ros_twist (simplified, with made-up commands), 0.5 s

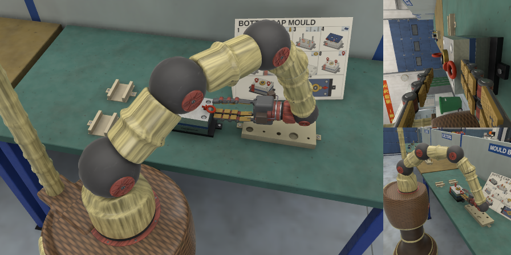R 527 33 959, -37 92 -15, 6 -14 -99, 49. Base. Camera -203 -402 1807, 53 40 -75, 59 -81 -2

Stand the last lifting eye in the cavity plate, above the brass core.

twist: {linear: {x: -0.008, y: 0.015, z: -0.003}, angular: {x: 0.00, y: 0.00, z: -0.02}}
gripper: {position: 0.046}
cmd_vel: {linear: {x: 0.000, y: 0.000}, angular: {z: 0.000}}
